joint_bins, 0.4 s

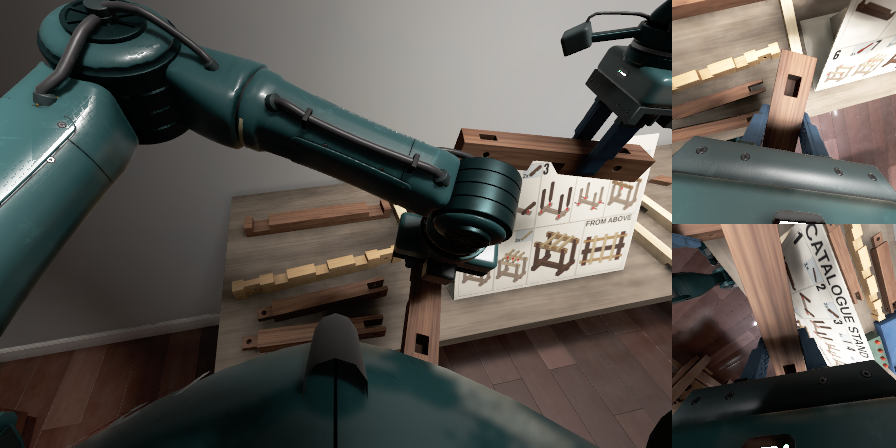R joints 124 63 -109 98 -74 99 -46, 442 -350 1125, 0 0 -100, 98 -18 0, 40. L joints 103 -8 -102 102 79 -75 96, 349 -141 992, 33 -11 -94, -28 -96 1, 40. Torso joints 425. Base. Head 0 48. Camera 109 0 1351, 67 0 -74, 0 -100 0

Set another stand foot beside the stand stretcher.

128 128 128 128 128 128 128 68 128 128 128 128 128 128 128 3 128 128 139 127 128 128
